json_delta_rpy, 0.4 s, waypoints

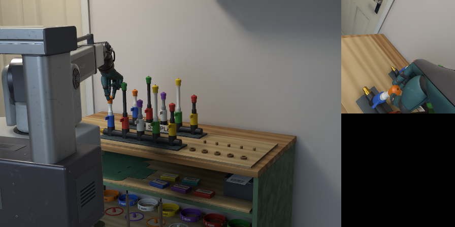R 737 166 1026, 0 1 -100, 100 9 0, 16, tips 14 30 122, 24 61 123, 5 62 123, -8 28 64, -17 31 56. Base. Camera -927 -699 1384, 92 33 -23, 33 -94 -1

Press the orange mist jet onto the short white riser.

{"arm": {"position": {"x": -1.4, "y": -1.2, "z": -15.2}, "grip": 0.00, "thumb": {"thumb_x": 4.5, "thumb_y": 29.8, "thumb_z": -13.3}, "index": {"index_x": -2.4, "index_y": -14.7, "index_z": -4.5}, "middle": {"middle_x": 0.0, "middle_y": -15.8, "middle_z": -7.4}, "ring": {"ring_x": -0.3, "ring_y": 0.1, "ring_z": -1.1}, "little": {"little_x": 0.2, "little_y": 0.3, "little_z": 1.5}}, "base": {"forward": 0.7, "left": 0.1, "turn_left": 0.0}}
